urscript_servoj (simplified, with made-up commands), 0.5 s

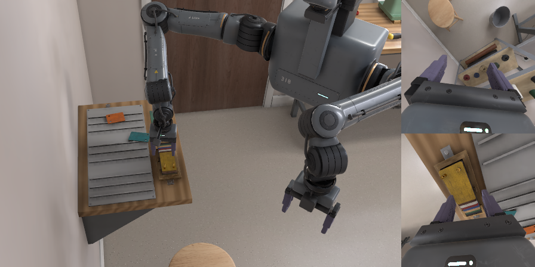R joints 97 72 -121 117 -66 -9 -82, 365 -384 63, 1 1 -100, 55 -83 -1, 62. L joints 135 14 -137 69 -77 52 132, 584 220 412, 0 0 -100, 0 100 0, 94. Torso joints 587. Base. Camera 1282 328 1331, -60 -37 -71, -56 83 5
right: servoj([1.6889, 1.2651, -2.1177, 2.0417, -1.1469, -0.1569, -1.4237])
right: rq_move(86)
left: servoj([2.3525, 0.2480, -2.3974, 1.2076, -1.3512, 0.8996, 2.3046])
left: rq_move(0)
set_torso([0.587])
set_base([0.000, 0.000, 0.0000])

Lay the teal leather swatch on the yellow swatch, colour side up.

right: servoj([1.6504, 1.5078, -2.0465, 2.0028, -1.1472, -0.1389, -0.8569])
right: rq_move(78)
left: servoj([2.3525, 0.2470, -2.3980, 1.2069, -1.3515, 0.8999, 2.3042])
